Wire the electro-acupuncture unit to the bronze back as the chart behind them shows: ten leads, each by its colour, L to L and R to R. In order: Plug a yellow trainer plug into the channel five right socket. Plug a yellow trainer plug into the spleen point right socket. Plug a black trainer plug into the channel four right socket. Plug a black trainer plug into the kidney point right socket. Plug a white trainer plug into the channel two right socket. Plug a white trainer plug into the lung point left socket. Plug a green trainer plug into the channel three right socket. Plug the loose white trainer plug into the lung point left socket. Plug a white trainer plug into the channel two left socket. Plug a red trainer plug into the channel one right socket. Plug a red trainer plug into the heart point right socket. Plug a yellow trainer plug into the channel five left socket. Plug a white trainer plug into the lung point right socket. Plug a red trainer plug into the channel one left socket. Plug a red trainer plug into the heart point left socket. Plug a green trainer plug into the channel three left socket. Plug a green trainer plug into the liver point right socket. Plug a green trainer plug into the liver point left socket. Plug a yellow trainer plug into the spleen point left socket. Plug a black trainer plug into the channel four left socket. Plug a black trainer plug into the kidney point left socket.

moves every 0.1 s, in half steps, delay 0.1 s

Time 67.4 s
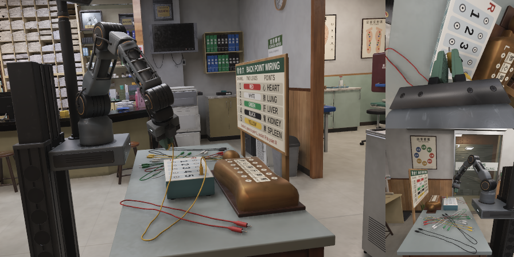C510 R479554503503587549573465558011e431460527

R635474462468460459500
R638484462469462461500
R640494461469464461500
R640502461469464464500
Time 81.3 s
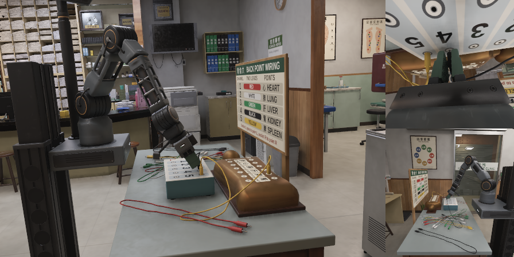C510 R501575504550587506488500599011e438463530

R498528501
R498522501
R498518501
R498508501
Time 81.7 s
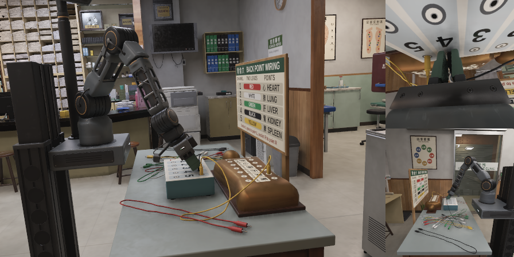C510 R502577504551586506488500599011e439464529

R498498501
R498496501
hold
hold
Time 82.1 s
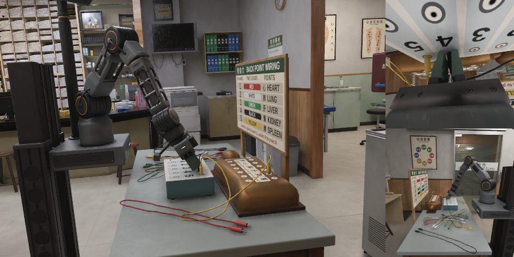C510 R502577504549587506488500599011e439464530

R497498500
R498500501500500500512
hold
hold
hold
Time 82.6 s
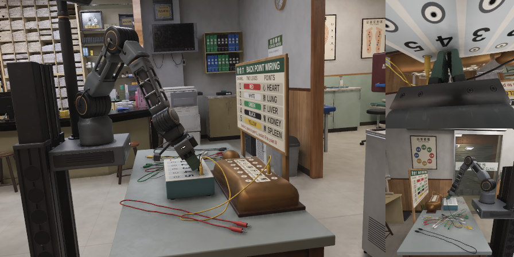C510 R502577504549587506488500599011e439464530

hold
hold
R499498498
R493484498
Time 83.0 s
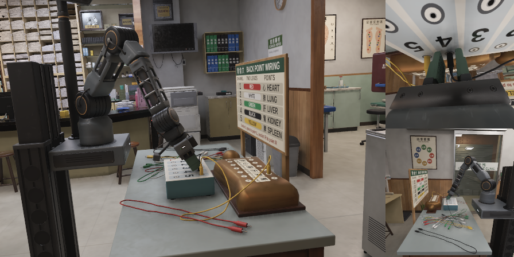C510 R501577504549587506488500599023e439463530

R486466498500500500513
R478446497
R474432503498494501500
R479430525493476508500
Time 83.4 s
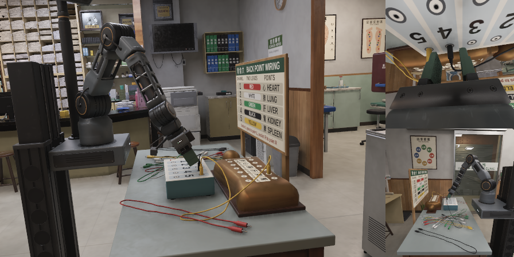C510 R498570504549587506488500599036e434459533

R481438551490458516500
R489456570484450525500
R495476581481446531500
R500490584478444530500
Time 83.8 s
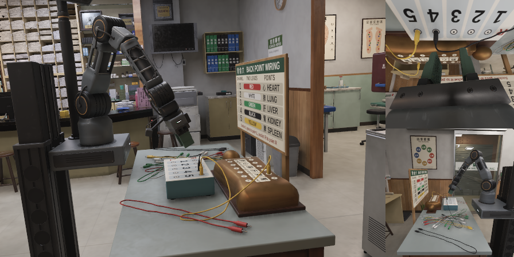C510 R494557513537592510463505593036e426451542

R501498581475446530500
R501504578472448530500
R504508576468448528500
R504510573464450526500
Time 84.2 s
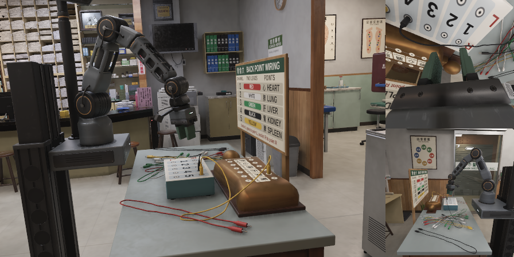C510 R494556531512599501428508569036e428450551

R506512569462450523500
R509516567460450517500
R511518565459452512500
R511520565457452511500
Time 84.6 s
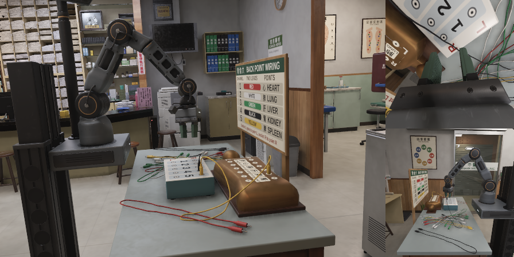C510 R496558547500597474407509535036e434452561

R513524564458450508500
R514528563458450502500
R516530562458450498500
R516534562458450495500
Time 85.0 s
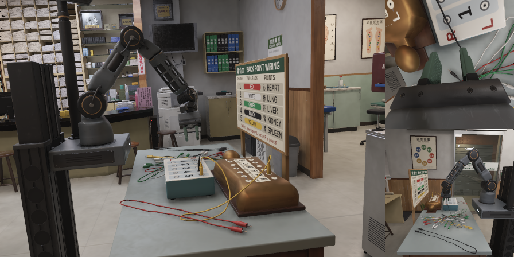C510 R498564561509584446400508496036e441457574

R517542563461448493500
R516552559464448490500
R517560553467448490500
R514562540474456493500
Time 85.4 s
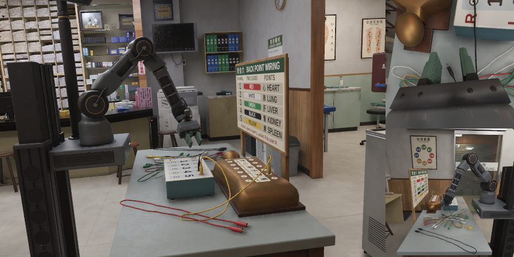C510 R502573575537563432410506457036e447467589

R508558527481466495500
R504544512490478497500
R501528504494490499500
R500514500497496500500
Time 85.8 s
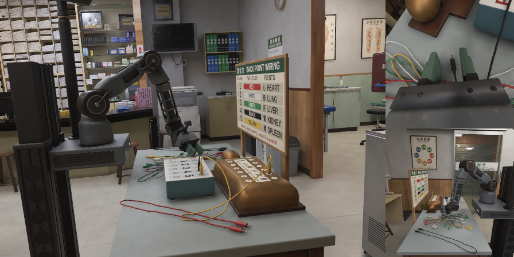C510 R504585581557551435425501434036e452480599

hold
hold
hold
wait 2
R500512500500496500489
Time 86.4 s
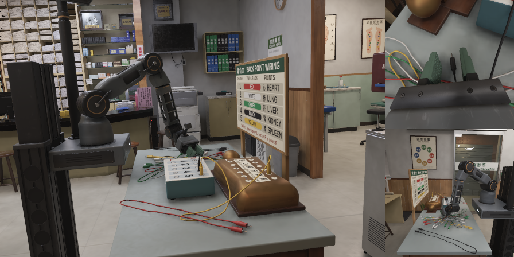C510 R504587581558550436426500433036e453481599

R500524500500494500500
R499526498501496502500
R499524498
R500522500500498500500
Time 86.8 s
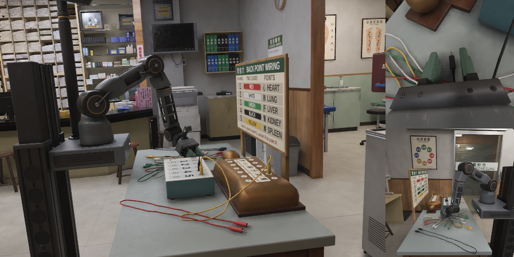C510 R504590581560550437428500431036e455484600

R501520502
R500512500
hold
R500506500501500502476
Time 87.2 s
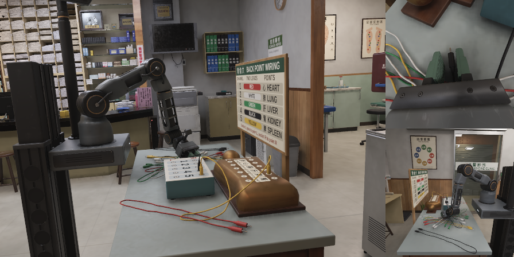C510 R504594581561550438428500430025e456487601

hold
hold
hold
hold
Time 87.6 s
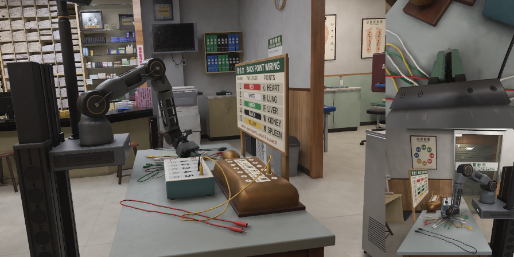C510 R505594582561550439429501430011e456487601

hold
R496488495
R496464495498504501500
R503430490505512493500
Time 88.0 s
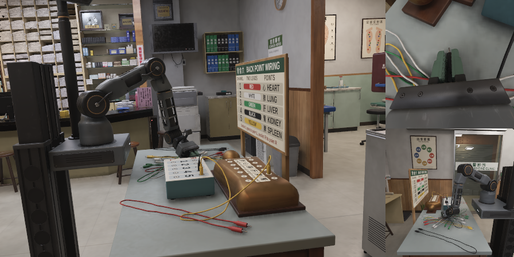C510 R504593582560550438428500430011e455486600

R506408482514524489500
R516398462522538483500
R524400440527550479500
R530414428529556479500
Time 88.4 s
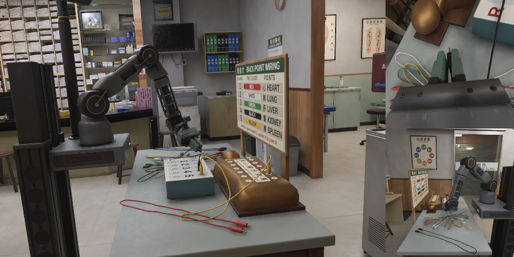C510 R506575577553552434418512444011e449472593

R533430423531558481500
R536444420531558481500
R537452417531556481500
R538458413531554481500
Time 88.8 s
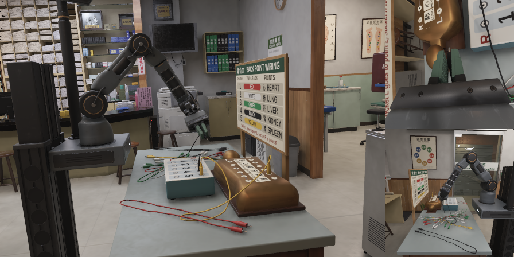C510 R512559560532562429407534488011e446462579

R540464409531554478500
R544470407533554477500
R545476406533554477500
R548480403533552474500
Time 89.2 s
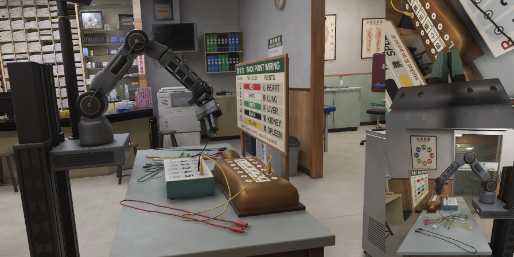C510 R521551541514576436418545535011e447461567

R553484399534550473500
R555490395535548470500
R557496391534546468500
R560502389534544465500
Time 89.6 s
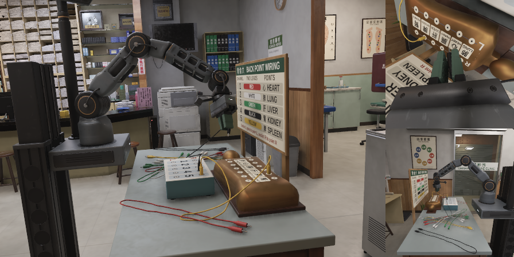C510 R532547519510588454449544574011e452467554

R561508388534544463500
R563520386535540460500
R563532389533536458500
R560546396532534457500
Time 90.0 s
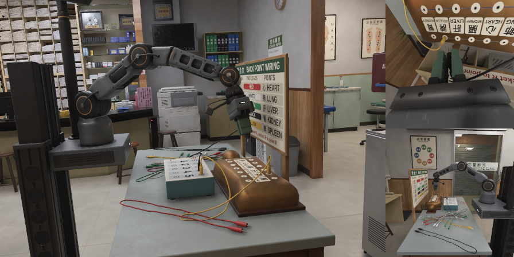C510 R546549494522594473488530595011e458480538

R553560409530530458500
R539566436525522467500
R524562463518514478500
R512548486513506487500
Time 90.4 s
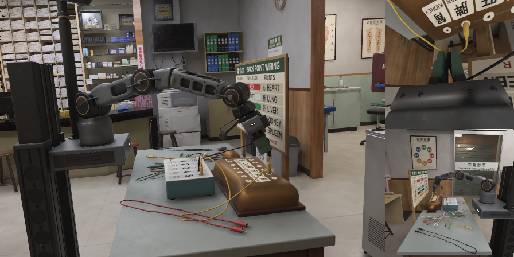C510 R556560474544589487514507599011e462503524

R505532496508502494500
R502514499
R500506503
hold
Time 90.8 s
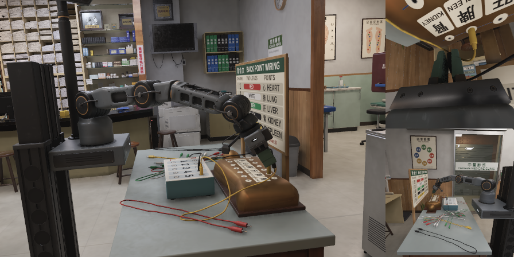C510 R558567472549586491518500598011e462512521

hold
hold
hold
R501510502
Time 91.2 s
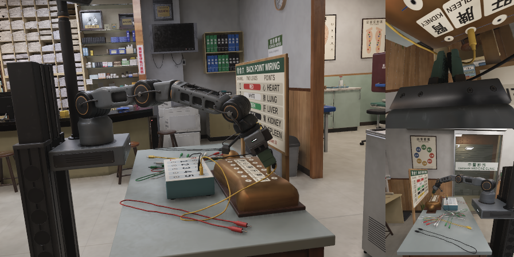C510 R558567473549587491518500598011e462511521

R500520503
R500522503
R498516501
R500516500
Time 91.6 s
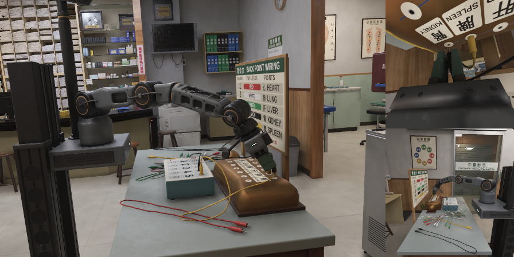C510 R558571473549587491518500598011e462513521

R500516500
R500510500
hold
hold
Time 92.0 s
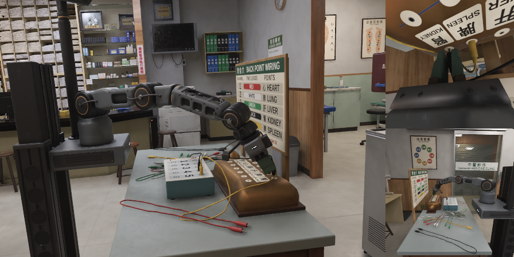C510 R558573473550586491518500598011e462514521

hold
R500518500
R500532500
R498540501
R497546502
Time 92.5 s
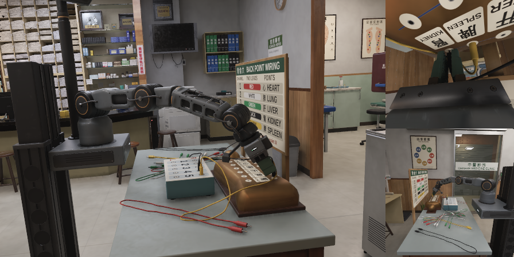C510 R558574473551586491518500598011e463516521

R497546502
R495532504
R494514502
R494496502
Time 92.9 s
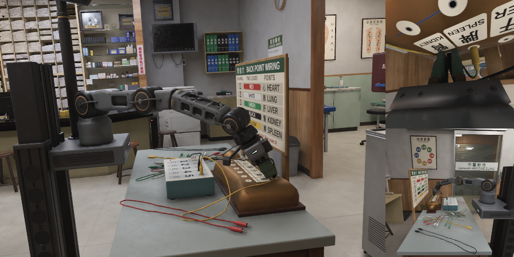C510 R559576473552585490518500598011e463517521

R494492502
hold
hold
hold
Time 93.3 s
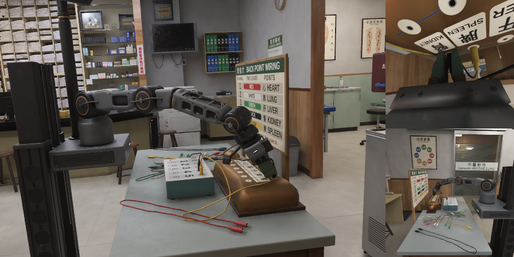C510 R558576473549586491518500598011e463517521

R497496502
R497500502500500500512
hold
R497500502501500502500
hold
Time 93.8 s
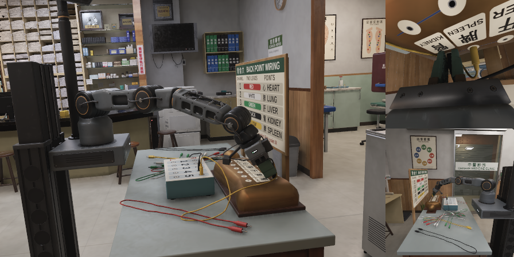C510 R558576473550586491518500598011e463516521

hold
hold
hold
hold
hold
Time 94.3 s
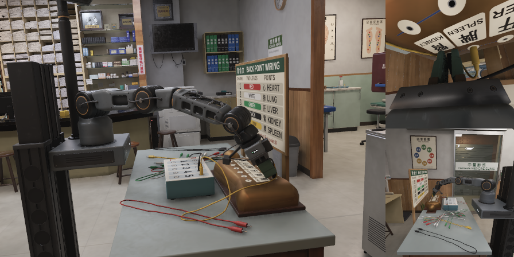C510 R558576473550586491518500598013e463517521

hold
R497498500
R493484501
R486466501500500500513
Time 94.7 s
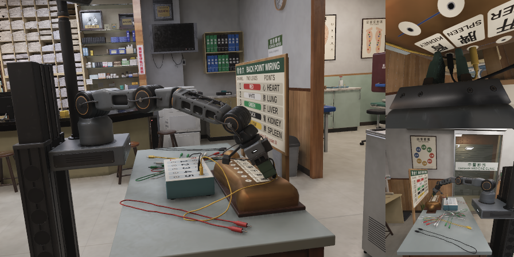C510 R558576473549587491518500598023e463516521

R478444505
R469432512502502503500
R455430533512504508500
R440440560522508518500
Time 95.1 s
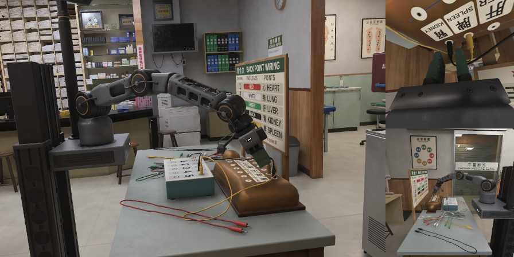C510 R553565474549587491519500598023e460499522

R429456584527508527500
R421472603528506532500
R419486610527504534500
R419494613527504534500
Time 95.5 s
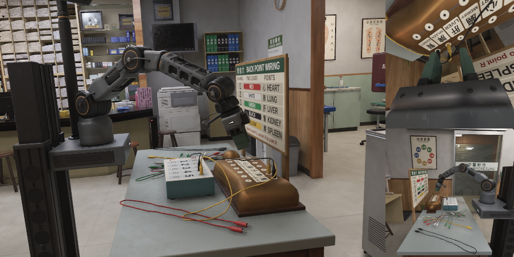C510 R539555491533594505525486596036e453479529

R419502613526502536500
R420506615523500538500
R420512615521498539500
R420516612520498541500
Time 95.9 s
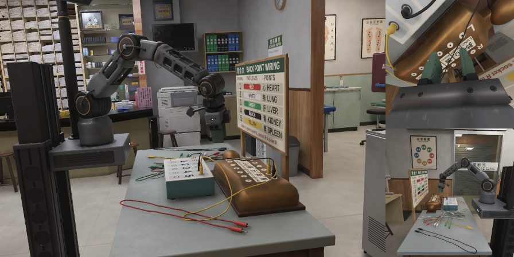C510 R521555515509597522532476592036e449468537

R420520612516496543500
R422522611515494544500
R421528609513492546500
R421534606510490548500
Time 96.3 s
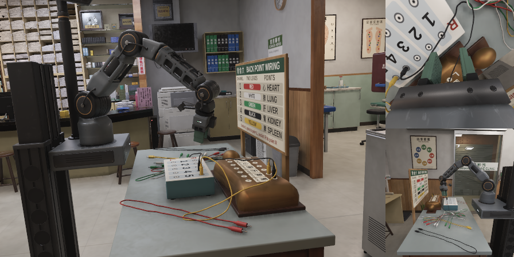C510 R504559539479592533537476590036e448465545

R424542604507488551500
R427548598504486553500
R433558589501486553500
R441566577497486551500
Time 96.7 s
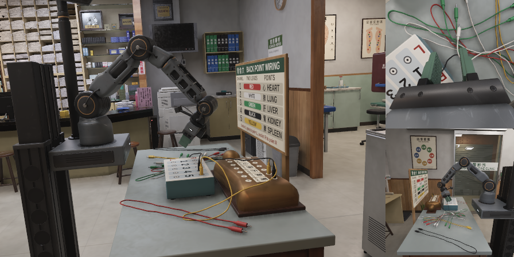C510 R487568562445576535537485592036e455470553

R457568555495490542500
R475562533495494529500
R488544514498498517500
R494526505499500508500
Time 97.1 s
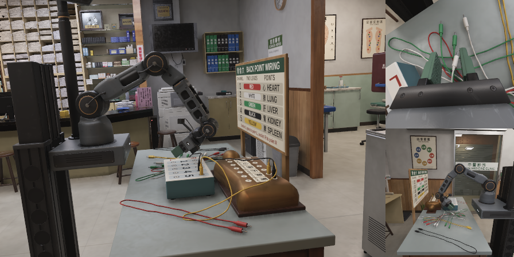C510 R478582574422556528532498595036e466486561

R498512501
hold
R500500500500500500500
hold
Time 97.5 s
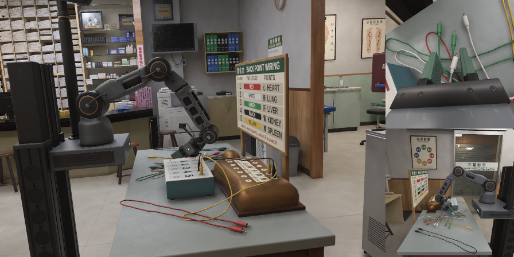C510 R477585575420553527532500595036e468490562

R500502500500500500486
R501508502500506500500
R502514503500510500500
R501520502500508500500
R501522502
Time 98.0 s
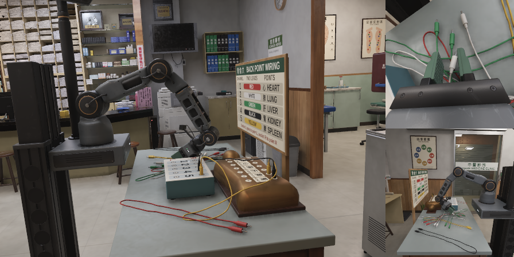C510 R478587575421553531536500593024e469491561

R498520501
R500518500
R500510500
R500504500
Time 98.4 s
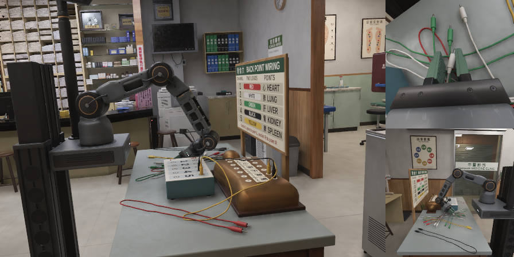C510 R478592576421553531537500593022e470495561

hold
R500500500500500500478
hold
hold
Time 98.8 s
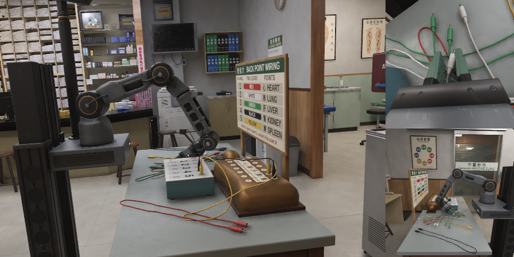C510 R478592576421553531537500593022e470495561

hold
hold
hold
hold
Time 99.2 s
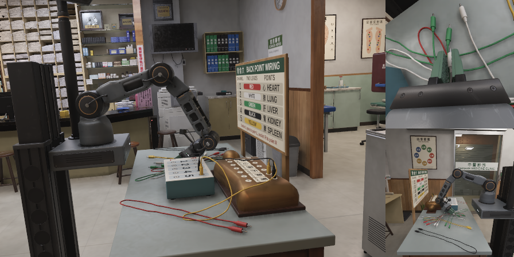C510 R478592576421553531537500593011e470495561

hold
hold
R500482500
R502458499503500498500
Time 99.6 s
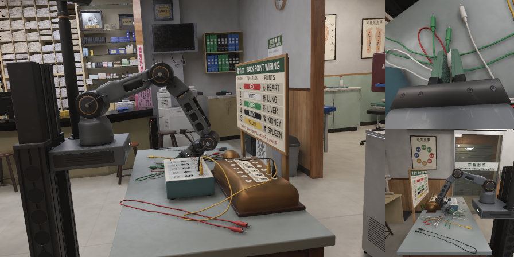C510 R478591576421553531537500593011e470495561

R505432496511504481500
R508416491520508467500
R514416482524512453500
R519422469525514442500
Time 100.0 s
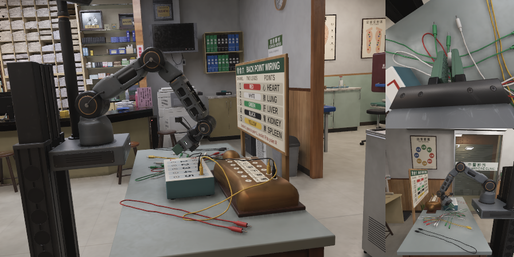C510 R479576574433563540539484591011e463480559

R523432461522514437500
R525442455515512435500
R529454449506510434500
R529460444501510433500
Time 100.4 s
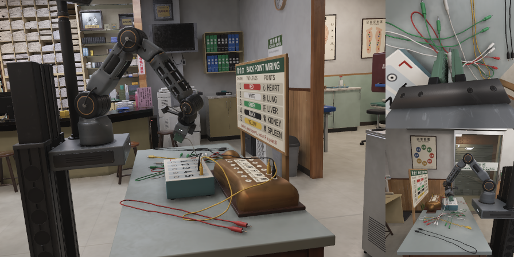C510 R484562565473579555532454583011e445461552

R532466437491506433500
R532474431482504435500
R532482424472502438500
R532492418462498443500
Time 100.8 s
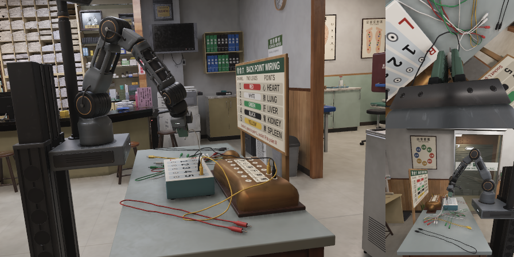C510 R491555551517586547511451586011e430451549

R531508414454494452500
R530526415447492463500
R522546429450488479500
R514558450458488492500
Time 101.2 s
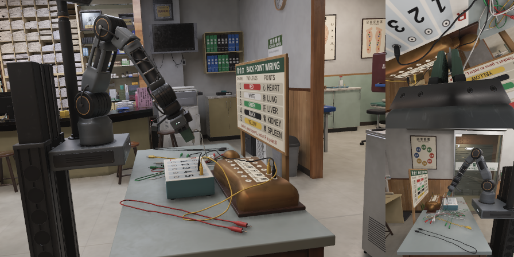C510 R497558532545587518494482598011e426449548

R507552474473490501500
R503538490485494504500
R502520499
R501508502498498501500
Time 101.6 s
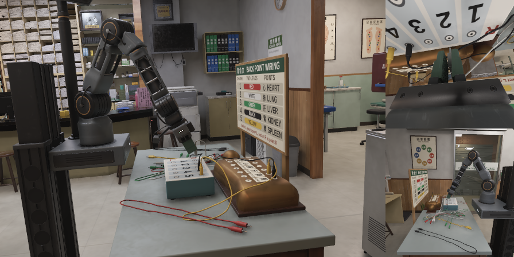C510 R498568527544590505488500599011e433454545

hold
hold
R501510502
R501522502
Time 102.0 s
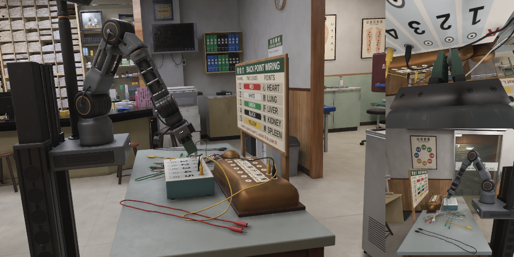C510 R499569527544590505488500599011e433454545

R500522500
R500518500
R498516501
R500514500
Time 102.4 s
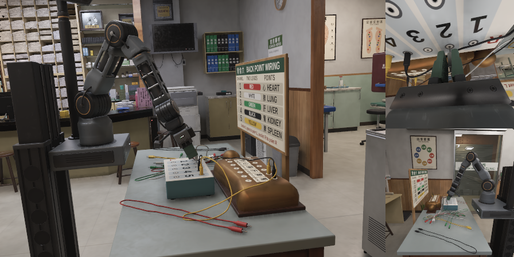C510 R499573527544590505488500599011e437456543

R500510500
hold
hold
hold
